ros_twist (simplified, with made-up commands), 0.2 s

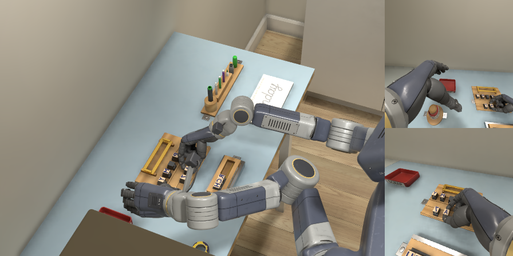R 636 -75 34, -7 57 -82, 99 12 1, 6, tips 15 32 125, 15 63 126, 6 43 74, -10 40 66, -22 39 60. L 559 174 291, 39 -51 -77, -87 -47 -13, 96, tips 15 12 123, 21 -106 124, 4 -106 125, -13 -107 122, -28 -104 102. Camera -46 810 1545, 38 -52 -77, -84 -53 -6

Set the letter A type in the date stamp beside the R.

right_twist: {linear: {x: 0.000, y: 0.000, z: 0.004}, angular: {x: 0.00, y: 0.00, z: 0.00}}
right_gripper: {position: 0.000}
right_thumb: {thumb_x: 0.000, thumb_y: -0.007, thumb_z: 0.000}
right_index: {index_x: 0.003, index_y: -0.006, index_z: 0.000}
right_middle: {middle_x: 0.000, middle_y: 0.000, middle_z: 0.000}
right_ring: {ring_x: 0.000, ring_y: 0.000, ring_z: 0.000}
right_little: {little_x: 0.000, little_y: 0.000, little_z: 0.000}
left_twist: {linear: {x: 0.000, y: 0.000, z: 0.000}, angular: {x: 0.00, y: 0.00, z: 0.00}}
left_gripper: {position: 0.096}
left_thumb: {thumb_x: 0.000, thumb_y: 0.000, thumb_z: 0.000}
left_index: {index_x: 0.000, index_y: 0.000, index_z: 0.000}
left_middle: {middle_x: 0.000, middle_y: 0.000, middle_z: 0.000}
left_ring: {ring_x: 0.000, ring_y: 0.000, ring_z: 0.000}
left_little: {little_x: 0.000, little_y: 0.000, little_z: 0.000}
